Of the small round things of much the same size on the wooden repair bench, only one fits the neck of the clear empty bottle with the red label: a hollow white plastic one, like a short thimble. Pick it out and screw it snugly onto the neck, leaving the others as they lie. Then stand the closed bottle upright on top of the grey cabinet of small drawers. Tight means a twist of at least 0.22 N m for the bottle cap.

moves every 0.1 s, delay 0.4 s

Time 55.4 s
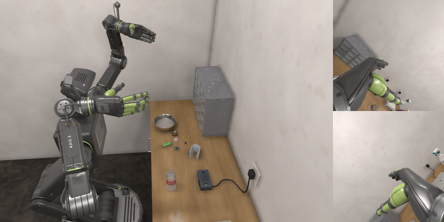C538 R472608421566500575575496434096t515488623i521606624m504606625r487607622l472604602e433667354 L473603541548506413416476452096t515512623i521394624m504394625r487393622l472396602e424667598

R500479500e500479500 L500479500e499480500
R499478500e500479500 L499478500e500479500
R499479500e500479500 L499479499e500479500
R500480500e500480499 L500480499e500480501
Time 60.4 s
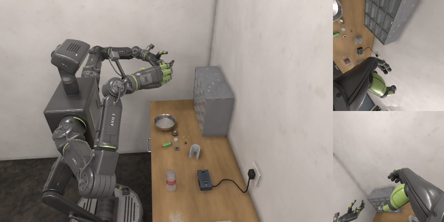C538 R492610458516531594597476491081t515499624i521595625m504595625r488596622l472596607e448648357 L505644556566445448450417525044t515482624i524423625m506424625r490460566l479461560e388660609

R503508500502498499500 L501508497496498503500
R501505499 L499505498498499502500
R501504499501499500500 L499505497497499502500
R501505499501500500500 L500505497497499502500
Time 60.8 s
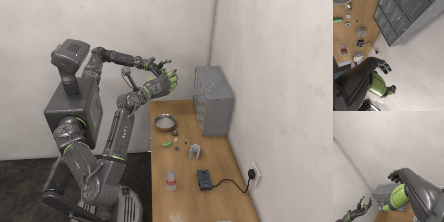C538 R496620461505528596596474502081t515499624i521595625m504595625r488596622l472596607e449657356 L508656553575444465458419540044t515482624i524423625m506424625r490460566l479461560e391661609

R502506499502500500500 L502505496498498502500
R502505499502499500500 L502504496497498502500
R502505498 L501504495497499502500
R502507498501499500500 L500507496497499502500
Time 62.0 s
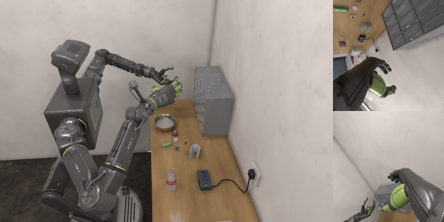C538 R500629461502521598596472504081t515499624i521595625m504595625r488596622l472596607e446663354 L511666551582447479462422550044t515482624i524423625m506424625r490460566l479461560e396665609

R509525492505501500500 L504528490488494510500e511544494
R510528490506502500500 L504531487487494511500
R509527489505503501500 L504539489484492514500
R508528489505504501500 L503541489484491515500
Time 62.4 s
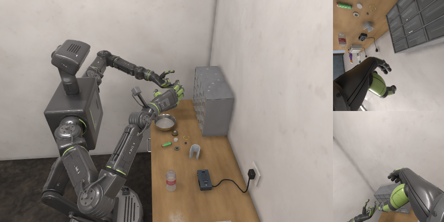C538 R502633460502518598596471503081t515499624i521595625m504595625r488596622l472596607e445665353 L512671550585450486465424555044t515482624i524423625m506424625r490460566l479461560e398667609

R507526488505504501500 L503532486487493513500
R506527488504505501500 L502529485488494513500
R506527487503505502500 L502529486488493513500
R505528487503506502500 L502528487488493513500
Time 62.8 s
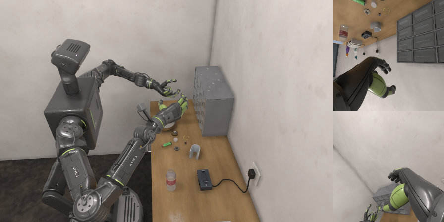C538 R506645456505511599596472498081t515499624i521595625m504595625r488596622l472596607e440672351 L515686545593465502472430566044t515482624i524423625m506424625r490460566l479461560e404683606

R504527487502506502500 L502526487488493513500
R503528488502506502500 L501524487489493513500
R502528487502506502500 L501524488489493513500
R500528487501506503500 L501522489488493513500
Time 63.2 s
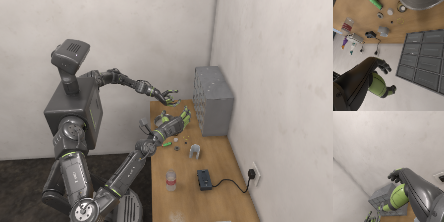C538 R510657451512506599596474490081t515499624i521595625m504595625r488596622l472596607e435682351 L516699540597485517477438575044t515482624i524423625m506424625r490460566l479461560e410696601

R499527487501506503500 L501520489488493512500
R499527488501506503500 L501519489488493512500
R498528488500506503500 L501518491489493513500
R497527488500506503500 L501516492489492513500
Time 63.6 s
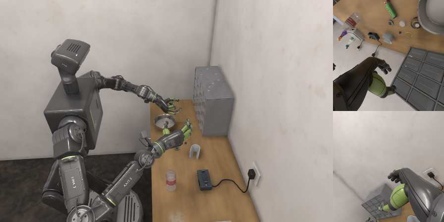C538 R511671444521504598595478480081t515499624i521595625m504595625r488596622l472596607e426696352 L517713534595511529481449584044t515482624i524423625m506424625r490460566l479461560e417707592

R496527487499507503500 L502515493488491512500
R495527487499507503500 L502514494488491511500
R494527488499506504500 L501513495488492511500
R493526488499506504500 L501512495488492512500
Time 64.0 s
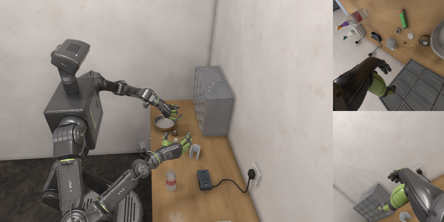C538 R511682440529504596594482472081t515499624i521595625m504595625r488596622l472596607e420703354 L517721530589531534480458589044t515482624i524423625m506424625r490460566l479461560e421711588

R492526488498506504500 L502511496489491512500e510509485
R491526488498506504500 L502510497489491511500
R490526488498506504500 L501509497488491511500
R489525488498506504500 L500508497488490511500
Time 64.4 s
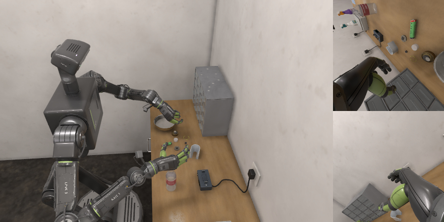C538 R510694434537507592592486464081t515499624i521595625m504595625r488596622l472596607e410710357 L518728527577552538475470592044t515482624i524423625m506424625r490460566l479461560e425716582

R489525489497505504500 L501508498488490511500
R488524489497505504500e479502505 L501508498489491511500
R487524488497506504500e478502505 L500507498489491511500
R486524488497506505500e477502507 L500506498488490511500
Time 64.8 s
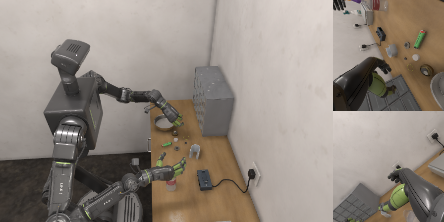C538 R506706428545512588589491456081t515499624i521595625m504595625r488596622l472596607e399715360 L518733526561570537466481592044t515482624i524423625m506424625r490460566l479461560e429719576

R486523489497505505500 L500506498488490511500
R486520491497504504500 L499505498489491510500
R487519491497504504500 L499505498489491510500
R487517491497504504500 L499504498488491511500
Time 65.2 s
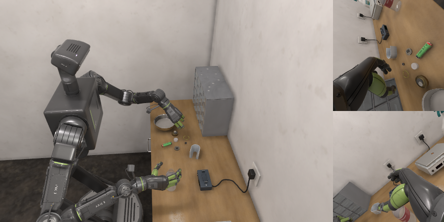C538 R502717423551519584586494449081t515499624i521595625m504595625r488596622l472596607e389716363 L518738524543585531456490589044t515482624i524423625m506424625r490460566l479461560e432720571

R488516492497504503500 L499504497488491511500
R489515493498503503500 L498504498489492510500
R490513494498503503500 L498503498490493509500
R491511495498502502500 L498502498492494508500
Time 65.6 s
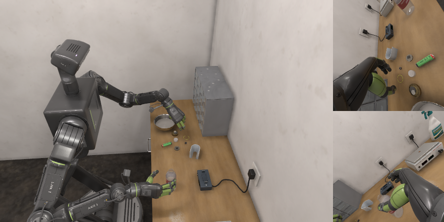C538 R496728418555527579582498443081t515499624i521595625m504595625r488596622l472596607e378717367 L517741522522596519443497582044t515482624i524423625m506424625r490460566l479461560e434722567

R492509496498502502500 L498502498493495507500
R493508496499502502500 L499501499495496506500
R495506497499502502500 L499501500496497504500
R497503498
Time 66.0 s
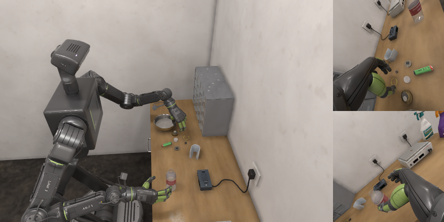C538 R492733415558531576580499440081t515499624i521595625m504595625r488596622l472596607e374717369 L516743521508599507436500576044t515482624i524423625m506424625r490460566l479461560e435722565

hold
hold
L499499500
hold
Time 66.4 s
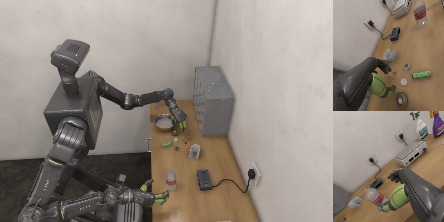C538 R490737413559534573578500438081t515499624i521595625m504595625r488596622l472596607e371717371 L516743520500600500431500573044t515482624i524423625m506424625r490460566l479461560e436723563

hold
R499498501 L499498501
hold
L499498501500499500500
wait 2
R501505507t500501500i500498500r500496500l500497501 L497507499
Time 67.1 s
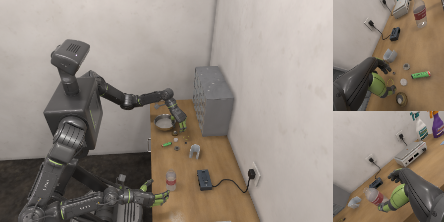C538 R490737413559534573578500438081t515499624i521595625m504595625r488596622l472596607e370716371 L516743520500600500431500573044t515482624i524423625m506424625r490460566l479461560e436723563

R504511513t500509501i500494501m500498500 L496516497
R507515518t500504500i500496500m500496500 L495522497
R509517521t500511501i500494501 L495523497
R511516522t500498500i500501500 L495523497
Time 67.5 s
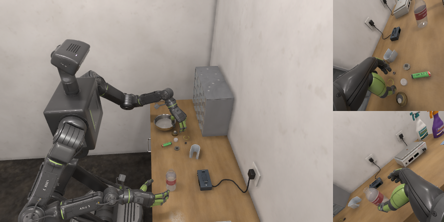C538 R490738414559534573578500438081t515499624i521595625m504595625r488595622l472595607e371717372 L515744520500600500431500572044t515482624i524423625m506424625r490460566l479461560e435723563

R513513522i500501500 L496521498
R513510520t500495499 L497519499
R511507517500499500500 L499516499
R509505513 L499513500
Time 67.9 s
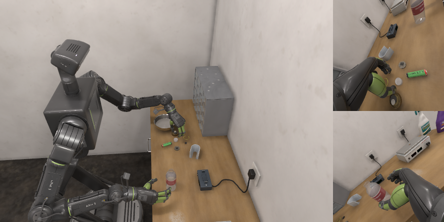C538 R493744421559534573578500437069t515507625i521589626m504592625r488592622l473590609e373724378 L514753518500600500431500572044t515482624i524423625m506424625r490460566l479461560e432726563

R507504510 L499510500
R505503508 L499508500
R504502507 L499506500
R503500504
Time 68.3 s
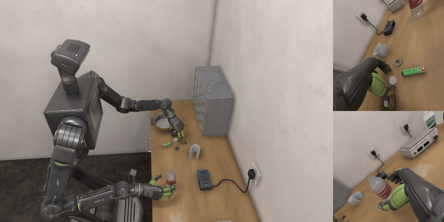C538 R499749429558534574579500438074t515502624i521591626m504592625r488592622l473590609e379731385 L513761518500600500431500572044t515482624i524423625m506424625r490460566l479461560e429728562

hold
L499499500
hold
hold
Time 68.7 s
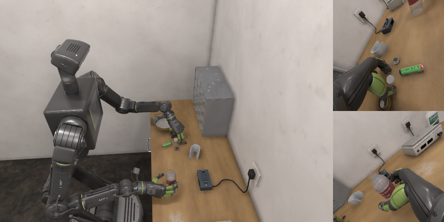C538 R502750432558534574578500438074t515502624i521591626m504592625r488592622l473590609e383734389 L513765518500600500431500572044t515482624i524423625m506424625r490460566l479461560e428729561

hold
hold
R498499499
hold
R499499500
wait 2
L499501500
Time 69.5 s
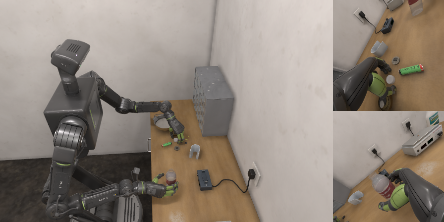C538 R501750432558534574578500438074t515502624i521591626m504592625r488592622l473590609e382733389 L513765518500600500431500572044t515482624i524423625m506424625r490460566l479461560e428729561

L499503500
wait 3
L500501501t500488500i500512500m500512500
L500499501
L500499501t500488500i500512500m500512500
Lt500491500
Lt500502500m500500499
